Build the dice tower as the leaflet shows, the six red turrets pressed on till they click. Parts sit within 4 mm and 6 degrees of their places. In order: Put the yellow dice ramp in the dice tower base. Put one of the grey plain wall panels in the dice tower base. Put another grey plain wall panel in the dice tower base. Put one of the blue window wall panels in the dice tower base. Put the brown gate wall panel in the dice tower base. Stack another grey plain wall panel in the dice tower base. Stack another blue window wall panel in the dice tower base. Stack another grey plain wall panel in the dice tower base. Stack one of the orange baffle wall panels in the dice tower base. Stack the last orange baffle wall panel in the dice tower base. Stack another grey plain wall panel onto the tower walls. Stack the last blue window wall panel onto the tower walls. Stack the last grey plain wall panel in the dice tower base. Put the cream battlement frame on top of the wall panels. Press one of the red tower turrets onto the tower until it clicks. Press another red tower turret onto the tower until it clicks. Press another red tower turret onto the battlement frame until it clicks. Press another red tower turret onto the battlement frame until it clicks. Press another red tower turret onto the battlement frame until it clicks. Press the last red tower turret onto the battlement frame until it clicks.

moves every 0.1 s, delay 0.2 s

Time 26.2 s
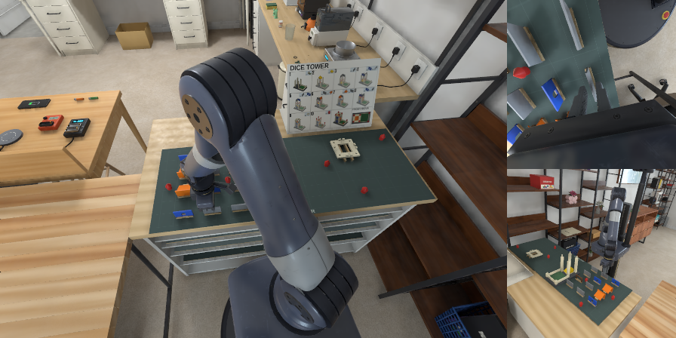C553 R463670335500600500513500401019e492538306

hold
R501499500500500500481
hold
hold
R501500499
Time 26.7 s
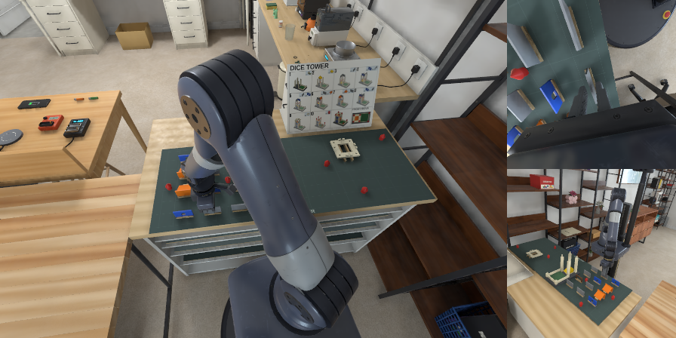C553 R463671335500600501513501401017e492539306

hold
hold
R501492500
R502483501
